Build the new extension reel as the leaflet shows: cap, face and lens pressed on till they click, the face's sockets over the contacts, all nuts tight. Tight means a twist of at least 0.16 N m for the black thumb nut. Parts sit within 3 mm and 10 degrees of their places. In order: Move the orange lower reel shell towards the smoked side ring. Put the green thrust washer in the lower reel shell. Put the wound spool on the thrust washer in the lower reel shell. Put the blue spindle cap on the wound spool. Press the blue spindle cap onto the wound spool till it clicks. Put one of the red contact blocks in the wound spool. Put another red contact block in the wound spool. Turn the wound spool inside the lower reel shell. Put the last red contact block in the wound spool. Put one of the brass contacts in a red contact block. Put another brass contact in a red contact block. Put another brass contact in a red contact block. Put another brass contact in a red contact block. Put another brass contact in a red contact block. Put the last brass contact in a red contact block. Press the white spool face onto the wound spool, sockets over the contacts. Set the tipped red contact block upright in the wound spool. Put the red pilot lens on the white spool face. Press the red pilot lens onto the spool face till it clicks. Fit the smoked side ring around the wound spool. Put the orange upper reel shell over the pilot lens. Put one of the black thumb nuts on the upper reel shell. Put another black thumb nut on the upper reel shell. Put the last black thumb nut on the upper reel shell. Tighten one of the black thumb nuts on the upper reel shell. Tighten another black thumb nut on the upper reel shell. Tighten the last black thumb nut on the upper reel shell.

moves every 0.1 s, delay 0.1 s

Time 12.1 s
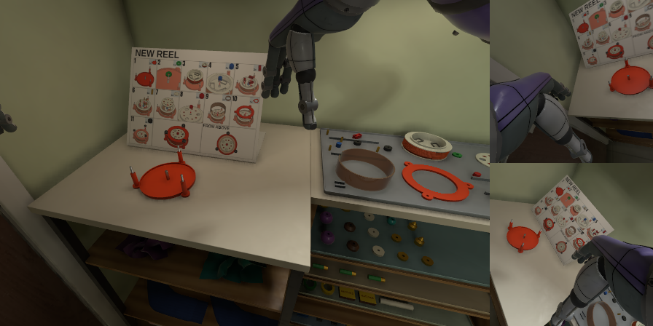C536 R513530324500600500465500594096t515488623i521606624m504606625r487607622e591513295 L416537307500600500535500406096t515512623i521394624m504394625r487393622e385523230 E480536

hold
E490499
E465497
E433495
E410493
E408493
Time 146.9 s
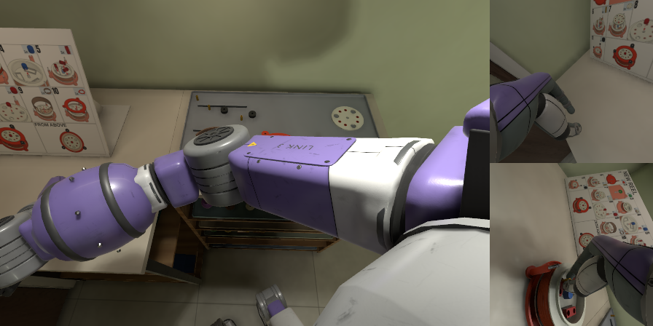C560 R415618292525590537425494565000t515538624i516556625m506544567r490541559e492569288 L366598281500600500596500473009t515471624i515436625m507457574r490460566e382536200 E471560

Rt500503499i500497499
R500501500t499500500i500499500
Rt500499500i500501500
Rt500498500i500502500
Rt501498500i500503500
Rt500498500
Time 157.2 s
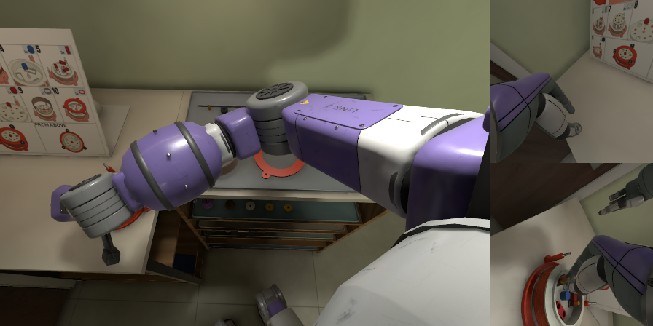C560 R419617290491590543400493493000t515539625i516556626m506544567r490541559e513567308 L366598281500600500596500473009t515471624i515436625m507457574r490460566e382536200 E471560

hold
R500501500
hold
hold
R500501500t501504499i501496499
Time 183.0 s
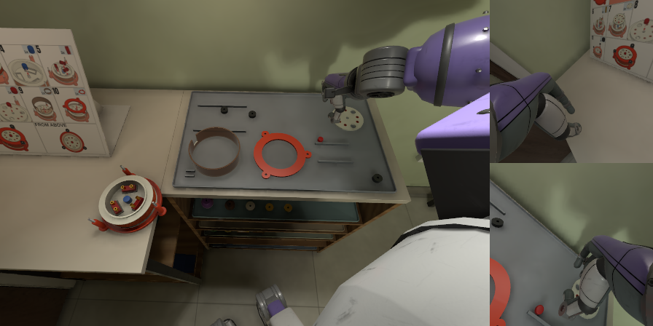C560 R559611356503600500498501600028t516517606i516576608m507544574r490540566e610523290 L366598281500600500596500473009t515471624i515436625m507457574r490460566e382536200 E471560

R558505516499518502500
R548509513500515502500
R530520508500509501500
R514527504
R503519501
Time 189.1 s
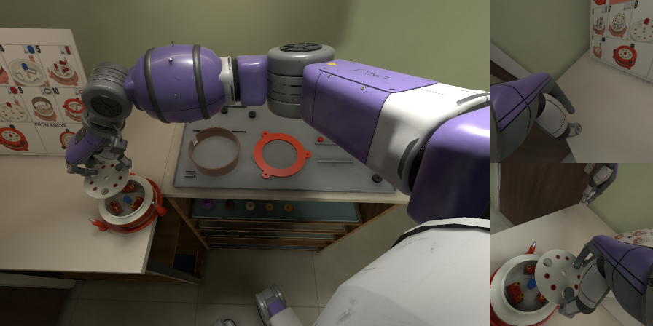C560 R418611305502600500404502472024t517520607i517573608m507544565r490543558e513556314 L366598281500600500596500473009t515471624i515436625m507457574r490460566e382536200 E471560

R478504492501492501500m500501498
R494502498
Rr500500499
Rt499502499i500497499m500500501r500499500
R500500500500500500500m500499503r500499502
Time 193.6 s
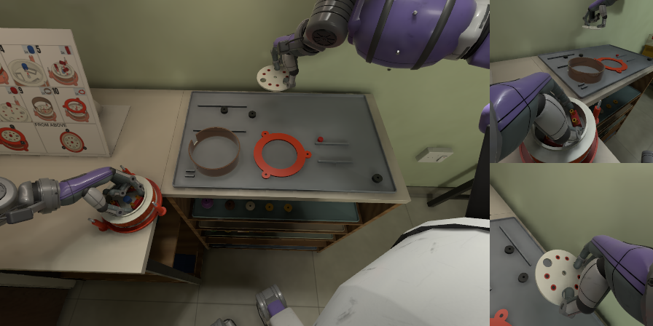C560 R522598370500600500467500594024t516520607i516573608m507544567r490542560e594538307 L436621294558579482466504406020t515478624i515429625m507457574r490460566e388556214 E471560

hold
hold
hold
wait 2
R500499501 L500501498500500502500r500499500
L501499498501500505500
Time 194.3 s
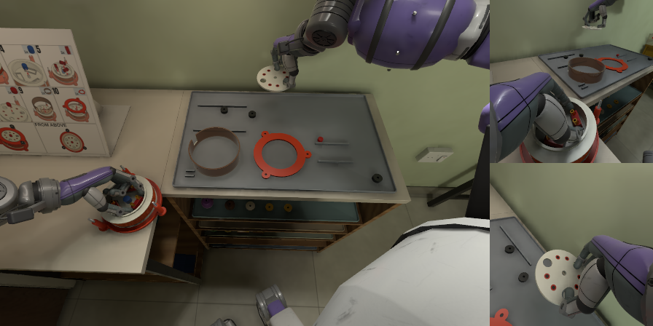C560 R522598370500600500467500594024t516520607i516573608m507544567r490542560e594538307 L436621294558580482466504406020t515478624i515429625m507457574r490460566e388555214 E471560

L502498499503500508500
L502499500504499509500
L501500500502499506500
L500502500r500501500
hold
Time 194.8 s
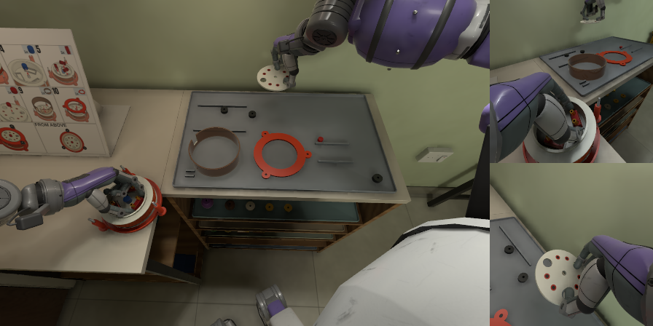C560 R522598370500600500467500594024t516520607i516573608m507544567r490542560e594538307 L436621294548587486466504406020t515478624i515429625m507457574r490459566e387552213 E471560

hold
Li500499500
hold
Lt500498501i500502500
Lt500496500i500505500
Lt500495500
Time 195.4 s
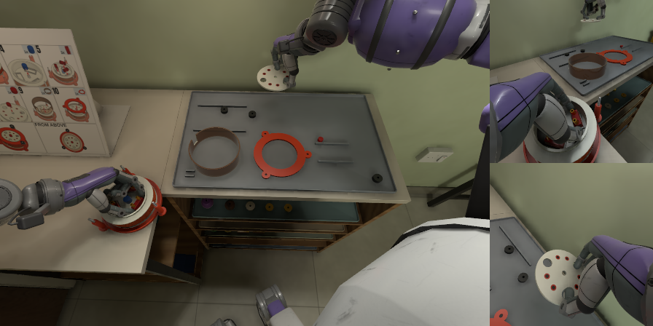C560 R522598370500600500467500594024t516520607i516573608m507544567r490542560e594538307 L436621294548587486466504406019t515477625i515430625m507457574r490460566e387552213 E471560

Lt500496499i500503499
Lt500492498i500507498m500500498r500499498
Lt500494499i501505499m500500497r500500497
Lm500500497r500500497
Lt500497500i501503500m500500497r500500497
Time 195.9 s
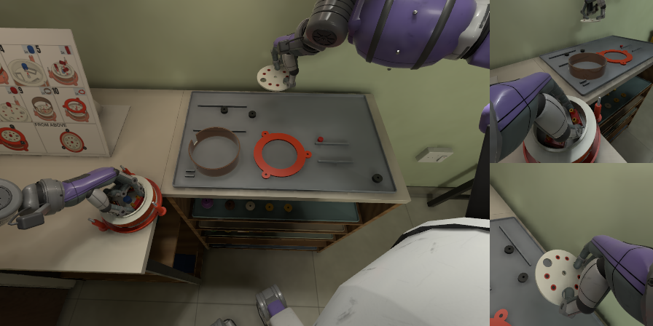C560 R522598370500600500467500594024t516520607i516573608m507544567r490542560e594538307 L436621294548587486466504406014t515474624i515433625m507457572r490460564e387552213 E471560

Lm500500497
L500499500i500503499r500499498
L500498499501500501500
L501498499502500506500
L502497499504500511500
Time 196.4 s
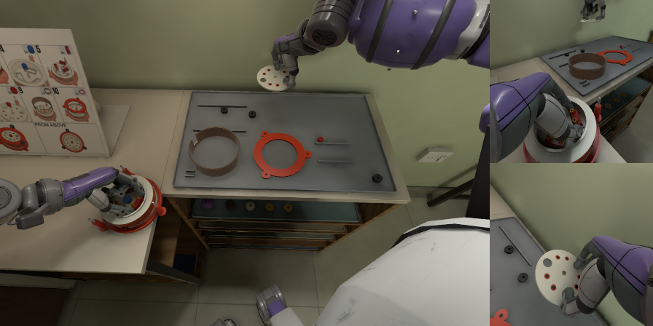C560 R522598370500600500467500594024t516520607i516573608m507544567r490542560e594538307 L436621294547587487466504406015t515474625i516433625m507457568r490459560e386551212 E471560

L503497500505500515500
L503497499505500515500
L502498500504501509500
L500499500e499494502
L499501500500500501500e499497502
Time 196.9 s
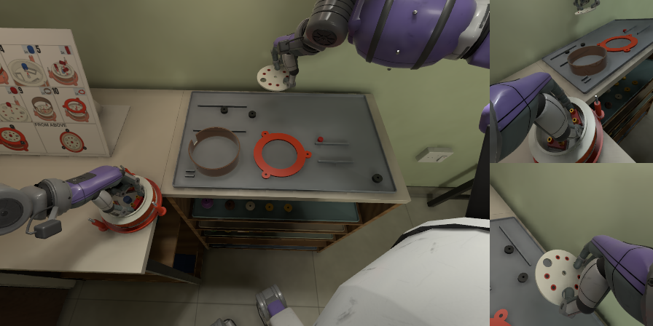C560 R522598370500600500467500594024t516520607i516573608m507544567r490542560e594538307 L436620294529596493465504406015t515474625i515433625m507457568r490459560e385546213 E471560

hold
hold
L500499500
hold
L501500499500498500500
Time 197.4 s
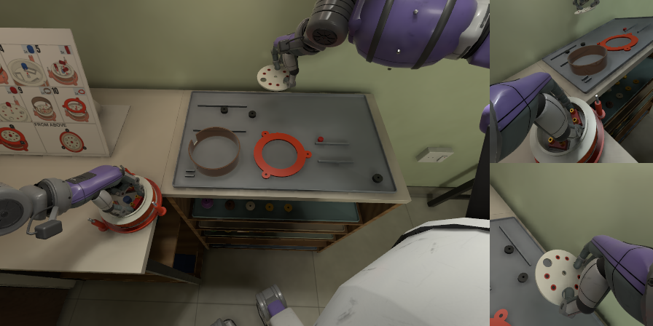C560 R522597370500600500467500594024t516520607i516573608m507544567r490542560e594538307 L436620294528596493465503406015t515474625i515433625m507457568r490459560e385545213 E471560

L501500499500496500500
hold
hold
L500501500
L500502500
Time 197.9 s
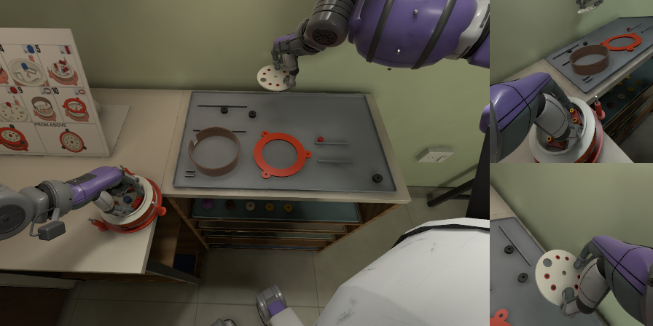C560 R522597370500600500467500594024t516520607i516573608m507544567r490542560e594538307 L437620293528596494468503405015t515474625i515433625m507457568r490459560e384545212 E471560

hold
L501502500
hold
hold
hold
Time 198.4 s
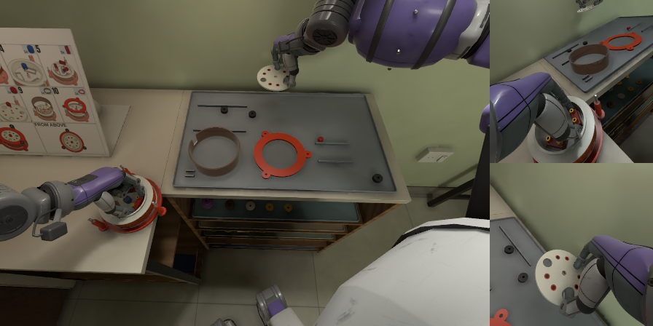C560 R522597370500600500467500594024t516520607i516573608m507544567r490542560e594538307 L437621293528596494468503405015t515474625i515433625m507457568r490459560e385546212 E471560

L499500501
hold
Lt501495499
hold
L500501500
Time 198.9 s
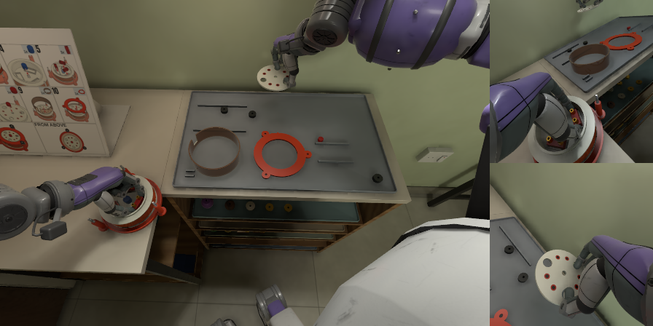C560 R522597370500600500467500594024t516520607i516573608m507544567r490542560e594538307 L437621294528596494468503405015t515474624i515432625m507457568r490459560e385546213 E471560

hold
L500501500
hold
hold
Lt500498500i500502500
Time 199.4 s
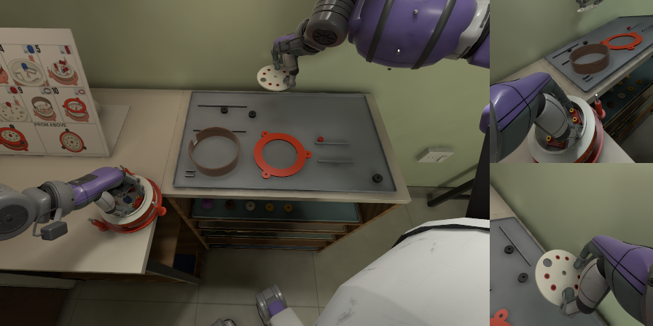C560 R522597370500600500467500594024t516520607i516573608m507544567r490542560e594538307 L437621294528596494468503405014t516474624i515432625m507457568r490459560e385546213 E471560

Lt499500500i500501500
Lt500501500i500499500
Lt500502500i500498500
hold
Li500499500
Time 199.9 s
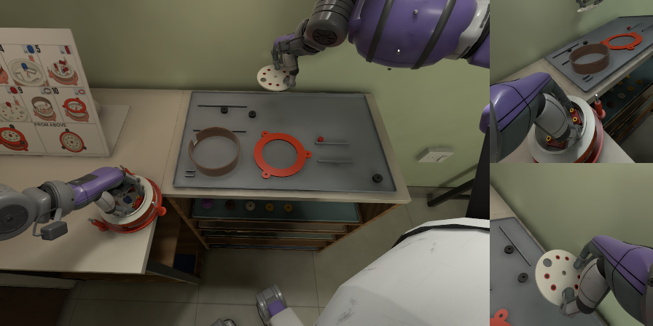C560 R522597370500600500467500594024t516520607i516573608m507544567r490542560e594538307 L437621294528596494468503405017t516476625i515431625m507457568r490459560e385546213 E471560

hold
hold
Lt500502500i500497500
L499500500t500503500i500496500
L498500501
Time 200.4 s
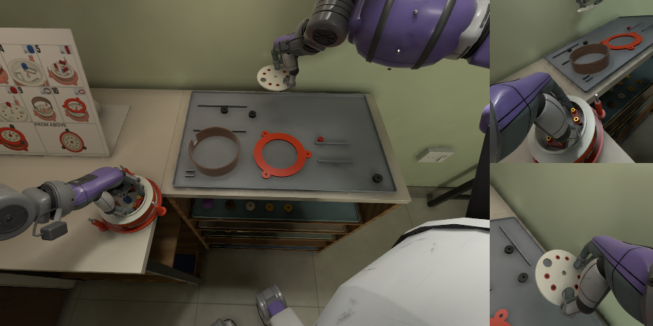C560 R522597370500600500467500594024t516520607i516573608m507544567r490542560e594538307 L436621294528596494468503405019t516477624i515430625m507457568r490459560e385546213 E471560

L497500501t500503500i500497500
L498500501
Lt500501500
Lt500499500
hold
L500499500
L500497500
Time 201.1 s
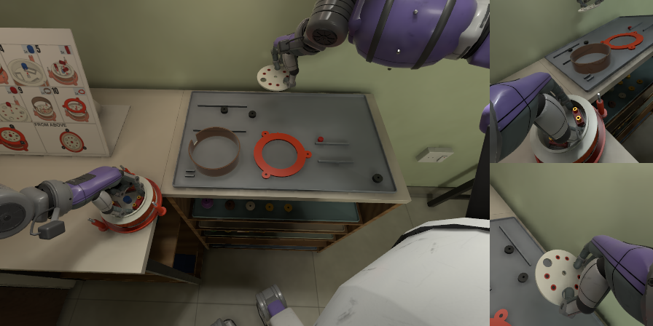C560 R522597370500600500467500594024t516520607i516573608m507544567r490542560e594538307 L436621294528596494468503405021t516478624i515427625m507457568r490459560e385546213 E471560

L499495501i500501500
L498492501t500501500i500502500m500500502r500501502
L498489500i500501500m500500504r500501504
L499483500m499500505r500501504
L500481500r500500503
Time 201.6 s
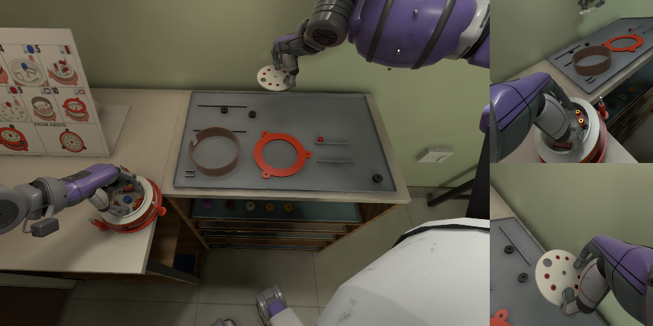C560 R522597370500600500467500594024t516520607i516573608m507544567r490542560e594538307 L435617294528596494468503405021t516479624i515428625m507457571r490460563e384544211 E471560

L500486501r500500502
L500495500
Lt499500500
L500500500m500500501
R497500497500499500500 L499498499500499500500
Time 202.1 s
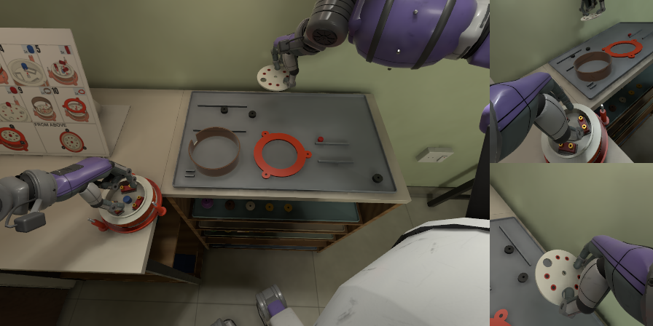C560 R522597370500600500467500594024t516520607i516573608m507544567r490542560e594538307 L435612294528596494468503405022t515479624i515428625m506457574r490460566e383542211 E471560

R480500486500492500500 L491485498500496501500
R461500474500483500500 L479471496500491502500
R450499467500479500500e484506511 L461471492500484504500e495479472
R447499465499478500500 L447480488499477506500
R449498466499478500500 L441487487499475507500
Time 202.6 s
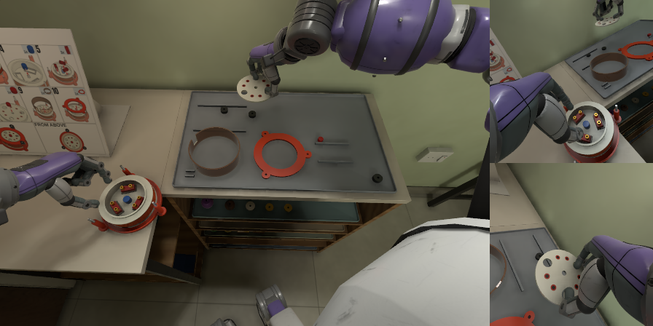C560 R504597358501600500443501582024t516520607i516573608m507544567r490542560e588541312 L420602291524597499489502401022t515479624i515428625m506457574r490460566e382535200 E471560

R450499466499478500500 L440489488499474508500
R449499466500478500500 L439490488498474508500
R448500465500478500500e468510515 L438493488497473508500
R449501465499479501500e465508514 L438497488497473508500
R448502465499478501500 L436499488496473508500
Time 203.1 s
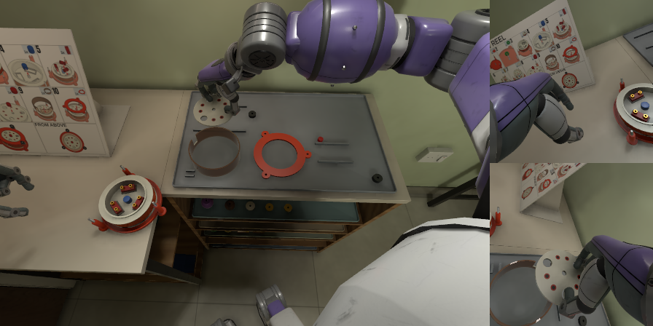C560 R478597340501600500416501555024t516520607i516573608m507544567r490542560e573546319 L389598285510599504535500406022t515479624i515428625m506457574r490460566e383532188 E471560

R449506466499478500500 L437500488496474507500
R451510467500479500500 L442501490496475506500
R451512467500479500500 L463501494497484504500
R451513467500479500500e453509504 L486500498
R450512466499479501500e451507502
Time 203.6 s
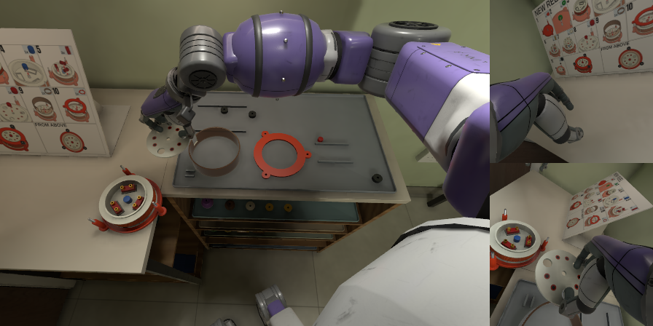C560 R452602322502600499402502519024t516520607i516573608m507544567r490542560e550552322 L366598281501600500564499423022t515479624i515428625m506457574r490460566e383532188 E471560

R451512467499479501500 L501500500500500501500
R451513467500479501500t500503499
R451513468500480501500i501496499
R456515470500481500500t500504499m500500499r500500499
R465515475500485500500i501495499m500500498r500500498
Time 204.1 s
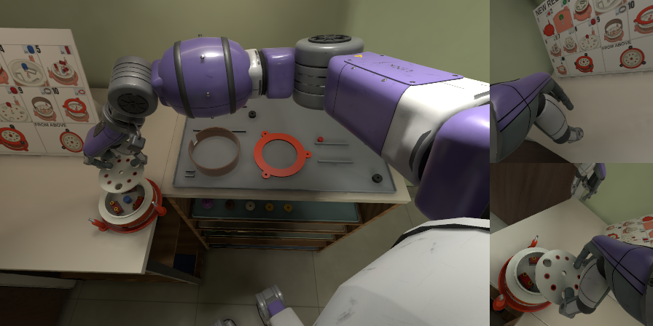C560 R428609306502600499401502483024t516520607i517573608m507544567r490542559e524556319 L366598281500600500564500423022t515479624i515428625m506457574r490460566e383532188 E471560

R479510485500491501500i501495498m500500497r500501497
R492504495500497501500m500500497
hold
Rt500503499i501496499
R500497500t500502499i500497499m500500502r500499501
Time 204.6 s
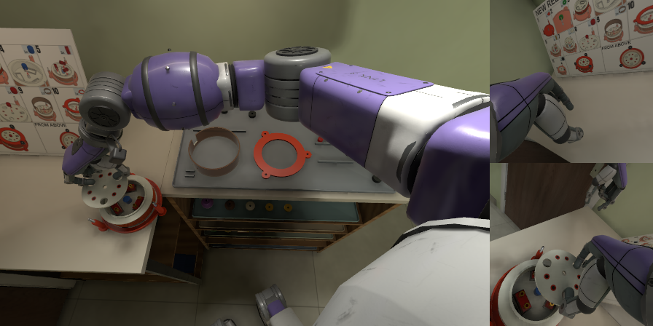C560 R422612302502600499403502475024t516520607i517573608m507544563r490543557e518557316 L366598281500600500564500423022t515479624i515428625m506457574r490460566e382532188 E471560

R500484500m500500503r500499502
R500472500m500500503r500499503e500484508
R500477500 Le499495502
R501491500
hold
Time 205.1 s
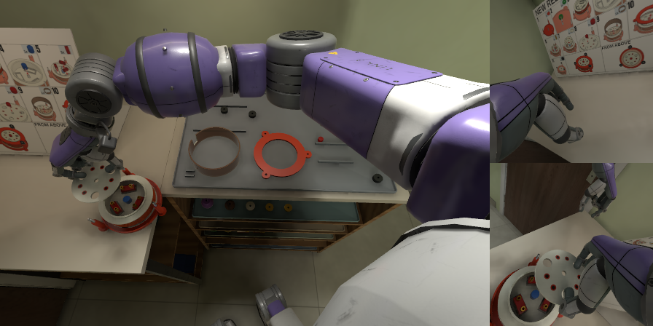C560 R423603302502600499403501475024t516520607i516573608m507544567r490542560e518552318 L366598281500600500564500423022t515479624i515428625m506457574r490460566e382530188 E471560

Rm500499501r500500501
R500501500
R503506499
R506511498
R508514498499500500500
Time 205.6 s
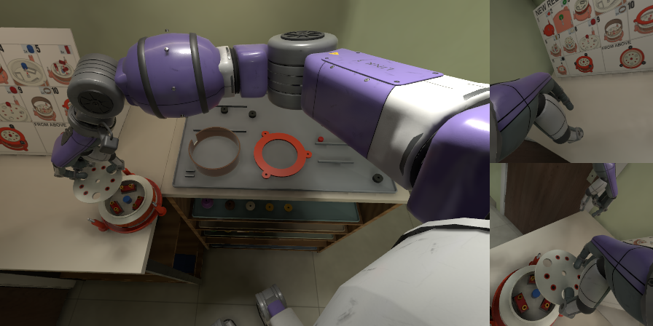C560 R424605301502600499403501475023t516520607i516573608m507543568r490542560e520554318 L366598281500600500564500423022t515479624i515428625m506457574r490460566e382530188 E471560

R508515498
R508515498
R508515497
R507514497499500500500
R507515498
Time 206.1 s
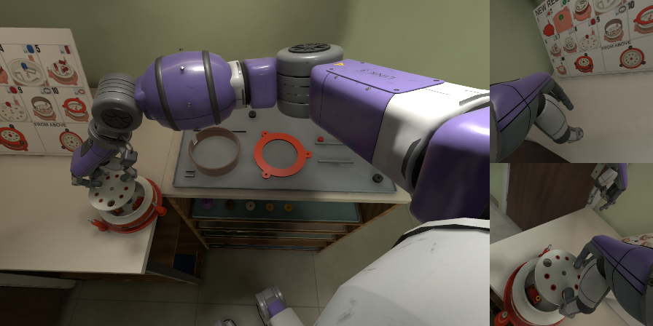C560 R428613300502600498403501475023t516520607i516573608m507543568r490542560e523558317 L366598281500600500564500423022t515479624i515428625m506457574r490460566e382530188 E471560

R506516499
R505516499
R503513499
R501507500
R500503500
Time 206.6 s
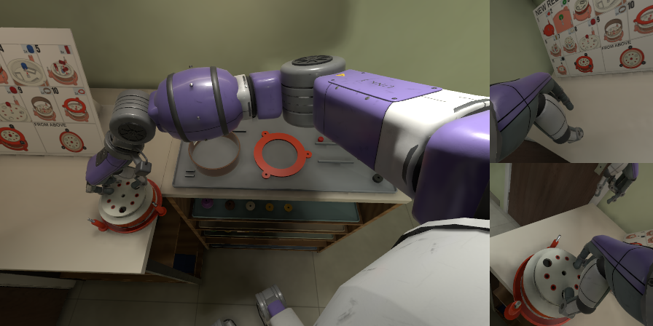C560 R430619300502600498403501475023t516520607i516573608m507543568r490542560e525561316 L366598281500600500564500423022t515479624i515428625m506457574r490460566e382530188 E471560

hold
hold
hold
R500502500
R500504500
R500507499
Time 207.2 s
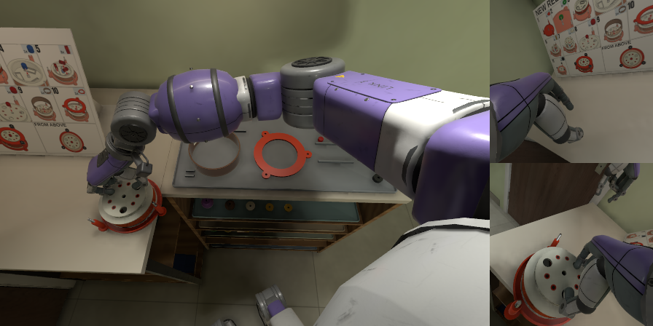C560 R430620300502600498403501475023t516520606i516573608m507543568r490542560e525561316 L366598281500600500564500423022t515479624i515428625m506457574r490460566e382530188 E471560

R500509499
R501511499r500500499
R501513499t500503500i501496500m500501499
R501514499m500501498r500500498
Rt501504499i501495499m500501498r500501498
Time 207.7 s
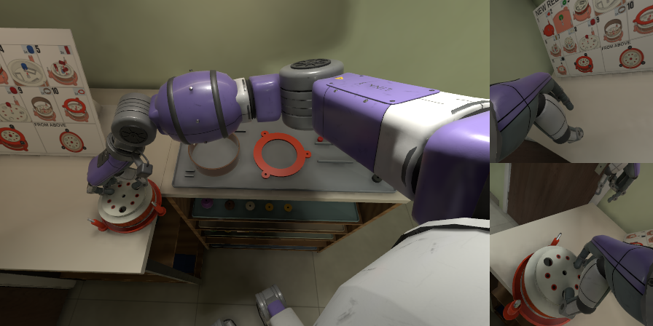C560 R429621300501600498403500475024t516520606i517573607m507544566r490542559e524562316 L366598281500600500564500423022t515479624i515428625m506457574r490460566e382530189 E471560

Rm500500497r500501498
Rr500501498
Rm500500498
R502510499
R502503499
R497500498
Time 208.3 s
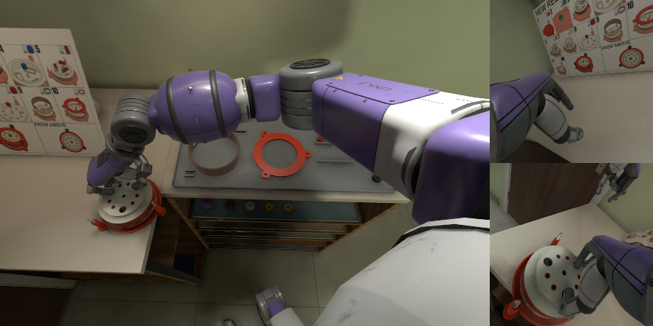C560 R429621300501600498403501475024t516520606i517573607m507545563r490543557e524562316 L366598281500600500564500423022t515479624i515428625m506457574r490460566e382530189 E471560

R490499496
R484500495
R481500496t500503499i500496499
R480500496t499502500i500497500m500500502r500499501
R481500496m500500503r500499502
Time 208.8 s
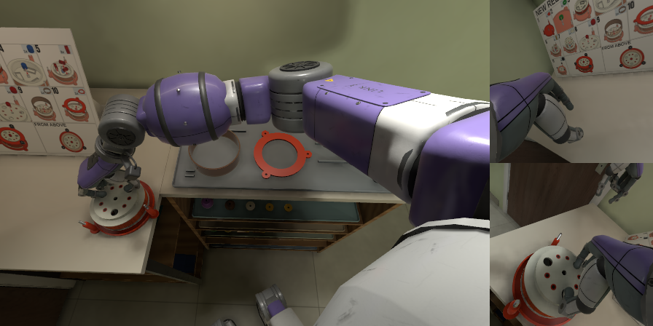C560 R423620298502600498403501475024t517520606i517573607m507545563r490543557e517562313 L366598281500600500564500423022t515479624i515428625m506457574r490460566e382530188 E471560

R482500496m500499503r500499503
R481501496t500502499m500499503
R485501497
hold
hold
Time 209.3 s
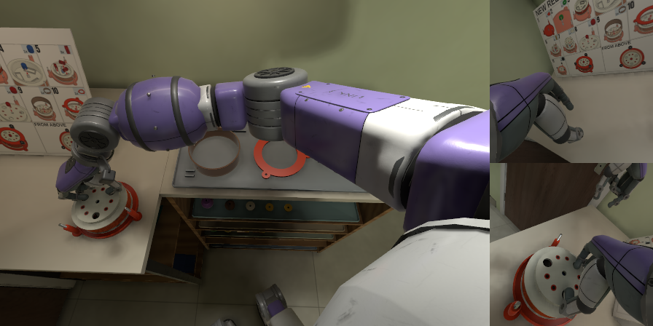C560 R415620296502600498403501475023t516520607i516573608m507543568r490542560e510561310 L366598281500600500564500423022t515479624i515428625m506457574r490460566e382530188 E471560

R500501500
hold
Rt500501499i500499499
Rt500500501i500499500
Rt500499500i500501500
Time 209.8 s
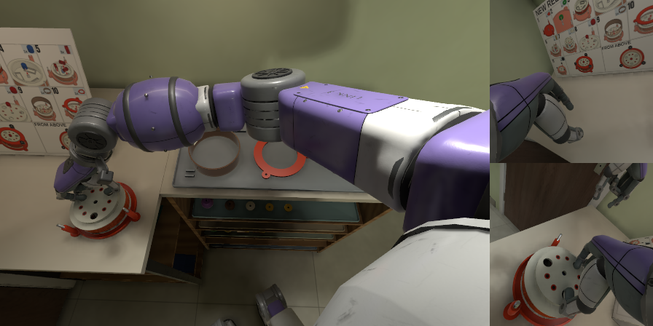C560 R415620296502600498403501475023t516520607i516573608m507543568r490542560e510562310 L366598281500600500564500423022t515479624i515428625m506457574r490460566e382530188 E471560

Rt500498500i500502500
Rt498497500i499503500
hold
Ri500502500
Ri500502500
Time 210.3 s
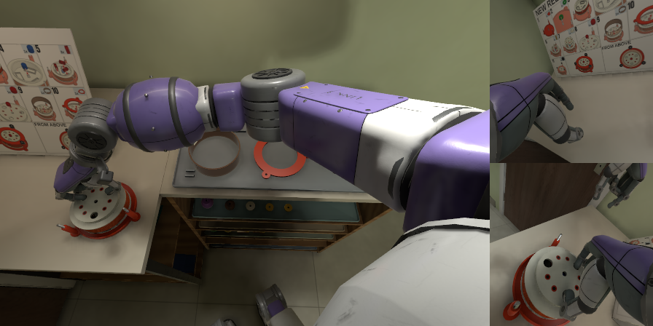C560 R415620296502600498403501475027t515517607i516575607m507543568r490542560e510562310 L366598281500600500564500423022t515479624i515428625m506457574r490460566e382530188 E471560

R500500500t500499500
R500498500i500502501
R500495500t501498500
R500493500t501499500
R500493500t501501500m500500502r500499502
Ri500499500m500500504r500499504
